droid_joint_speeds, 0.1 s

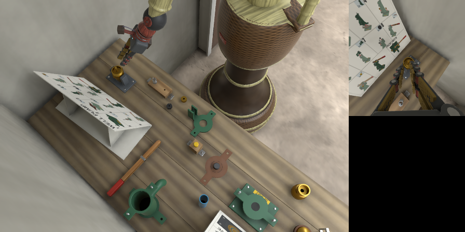R joints -4 13 43 97 -111 15 -47, 664 -26 975, 53 -22 -82, -38 -92 0, 18. Torso joints 319. Camera 709 712 1975, -12 -38 -92, -91 42 -6

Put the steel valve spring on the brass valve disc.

[-0.29, -0.54, 0.48, 0.27, -0.45, 0.16, 0.60, 0.87, 0.000]
